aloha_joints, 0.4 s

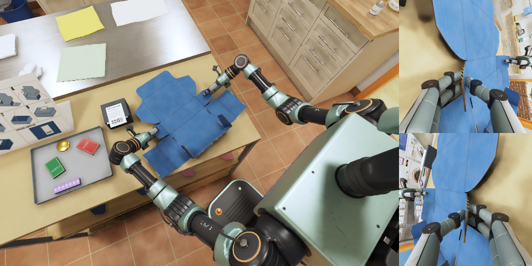R joints 29 15 71 63 -85 80, 624 -180 931, 26 74 -61, 25 -67 -70, 0, tips 0 -6 145, 12 9 147, -12 6 146. L joints 33 10 64 60 -86 76, 637 145 930, 21 -76 -61, -29 -65 71, 0, tips 0 5 145, 12 -10 147, -12 -7 146. Torso joints 760. Base. Camera 223 277 1780, 28 -30 -91, -69 -72 2
[0.583, 0.179, 1.119, 1.042, -1.505, 1.323, 0.00, 0.000, 0.005, 0.145, 0.012, -0.010, 0.147, -0.012, -0.007, 0.146, 0.500, 0.259, 1.235, 1.105, -1.483, 1.391, 0.00, 0.000, -0.006, 0.145, 0.012, 0.009, 0.147, -0.012, 0.006, 0.146, 0.760, 0.000, 0.000, 0.000]

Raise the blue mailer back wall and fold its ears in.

[0.512, 0.239, 1.097, 1.309, -1.459, 0.799, 0.00, 0.000, -0.018, 0.131, 0.012, 0.012, 0.136, -0.012, 0.007, 0.138, 0.420, 0.321, 1.216, 1.380, -1.412, 0.854, 0.00, 0.000, 0.016, 0.131, 0.012, -0.013, 0.136, -0.012, -0.010, 0.138, 0.760, 0.000, 0.000, 0.000]
